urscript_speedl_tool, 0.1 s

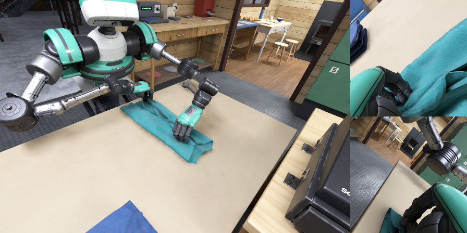R -109 495 792, 28 91 29, 63 -41 66, 0, tips 7 49 120, 20 49 123, 5 61 127, -13 52 122, -27 52 109. L 78 510 554, 0 100 -1, 70 1 72, 36, tips 15 -24 124, 21 -76 125, 4 -73 125, -13 -70 122, -28 -72 110. Base. Camera 1331, 6 61 79, 100 -9 0

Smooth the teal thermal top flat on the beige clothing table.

speedl(in_tool([0.000, 0.000, 0.000, 0.00, 0.00, 0.00]), a=5) # right
rq_move(255) # right
set_thumb([0.000, 0.000, 0.000]) # right
set_index([0.000, 0.000, 0.000]) # right
set_middle([0.000, 0.000, 0.000]) # right
set_ring([0.000, 0.000, 0.000]) # right
set_little([0.000, 0.000, 0.000]) # right
speedl(in_tool([-0.005, -0.009, 0.001, 0.00, 0.00, 0.00]), a=5) # left
rq_move(129) # left
set_thumb([0.000, 0.060, 0.001]) # left
set_index([-0.010, -0.054, 0.000]) # left
set_middle([0.001, -0.065, -0.001]) # left
set_ring([0.000, -0.069, 0.001]) # left
set_little([0.010, -0.066, 0.003]) # left
set_base([0.000, 0.000, 0.00])
